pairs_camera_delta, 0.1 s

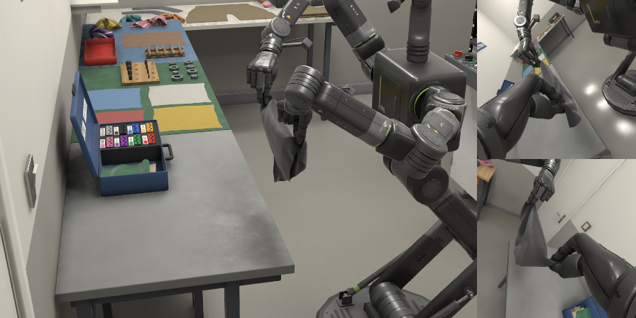R 73 -171 1793, -10 99 12, -31 8 -95, 0, tips 14 39 125, 23 47 125, 6 49 126, -10 43 56, -22 42 51. L 149 -57 1553, 0 81 58, 6 58 -81, 0, tips 16 -38 125, 25 -50 126, 8 -50 127, -10 -43 56, -22 -42 51. Base. Camera 1808, -1 -90 -44

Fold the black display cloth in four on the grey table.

R: position x=+3 y=+24 z=+11 rotation rx=+0.1 ry=+0.4 rz=+0.2 grip=+1 thumb thumb_x=+3 thumb_y=+21 thumb_z=-8 index index_x=-2 index_y=-8 index_z=-3 middle middle_x=-1 middle_y=-11 middle_z=-6 ring ring_x=+0 ring_y=+0 ring_z=+0 little little_x=+0 little_y=+0 little_z=+0 | L: position x=+0 y=+12 z=+6 rotation rx=+0.1 ry=-0.4 rz=-0.2 thumb thumb_x=+1 thumb_y=-25 thumb_z=-10 index index_x=-5 index_y=+11 index_z=-5 middle middle_x=-4 middle_y=+13 middle_z=-7 ring ring_x=+0 ring_y=+0 ring_z=+0 little little_x=+0 little_y=+0 little_z=+0 | base forward=+0 left=+0 turn_left=+0.0
